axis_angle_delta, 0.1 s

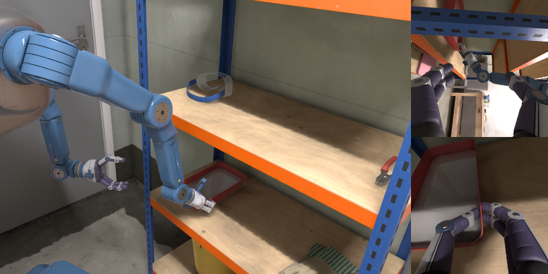R 589 -379 559, 75 -19 -63, -32 -94 -10, 0, tips 0 -6 143, 12 8 144, -12 8 144. L 449 -78 675, 38 -93 2, -1 2 100, 93, tips 0 55 146, 12 -55 147, -12 -55 147. Camera -402 -839 1404, 80 39 -45, 46 -89 4

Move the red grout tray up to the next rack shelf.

right position: -4.2 0.8 0.0; rotation: 0.02 0.00 -1.00 3.3; thumb: 0.0 2.6 -1.7; index: 0.0 -1.9 -1.0; middle: 0.0 -2.0 -1.0
left position: 0.0 0.0 0.0; gripper: 9.3; thumb: 0.0 0.0 0.0; index: 0.0 0.0 0.0; middle: 0.0 0.0 0.0
